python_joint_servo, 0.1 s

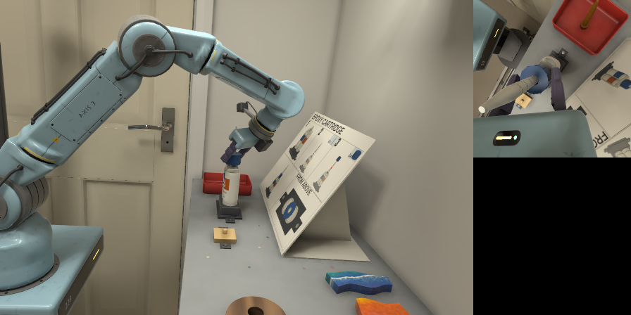R joints 2 35 20 79 -14 105 24, 541 183 1005, -43 41 -81, 70 72 -1, 52. Torso joints 426. Camera 435 -650 1222, 11 96 -26, 99 -9 9
arm.servo_j([0.030, 0.618, 0.355, 1.379, -0.238, 1.827, 0.418])
arm.gripper.move(0.052)
torso.move(0.426)

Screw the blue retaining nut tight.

arm.servo_j([-0.002, 0.696, 0.453, 1.261, -0.565, 2.097, 0.077])
